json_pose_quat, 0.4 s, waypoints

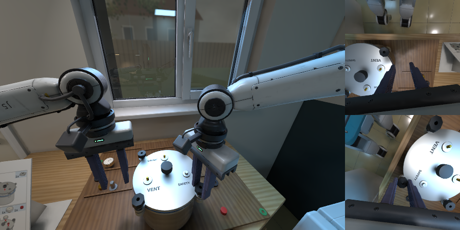R 374 -107 186, 0 0 -100, 91 42 0, 31. L 393 132 218, 1 0 -100, -25 97 0, 44. Base. Camera 162 -8 514, 91 -7 -41, -8 -100 0
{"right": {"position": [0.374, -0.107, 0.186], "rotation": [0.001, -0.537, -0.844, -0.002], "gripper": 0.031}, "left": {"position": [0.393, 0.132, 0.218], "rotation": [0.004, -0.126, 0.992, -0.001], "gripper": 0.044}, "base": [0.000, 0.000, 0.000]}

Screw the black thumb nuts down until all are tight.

{"right": {"rotation": [0.000, -0.618, -0.786, -0.002], "gripper": 0.023}, "left": {"position": [0.348, 0.147, 0.217], "rotation": [-0.002, -0.126, 0.992, 0.000]}}
